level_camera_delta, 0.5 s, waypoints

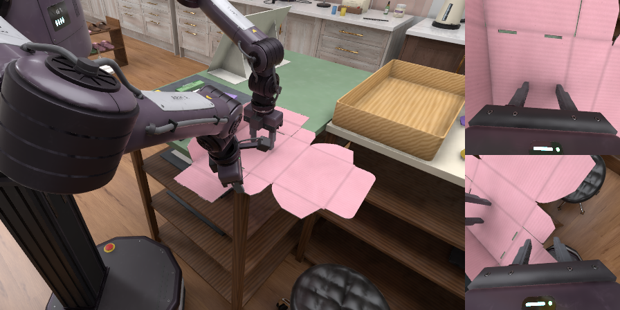R 23 502 547, 25 91 33, 8 32 -95, 45. L 102 528 753, 6 99 8, 79 0 -61, 56. Base. Camera 544, 1 61 79, 100 -1 0

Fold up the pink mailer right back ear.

R502526503500500500500 L500506501500500500499 B500500500
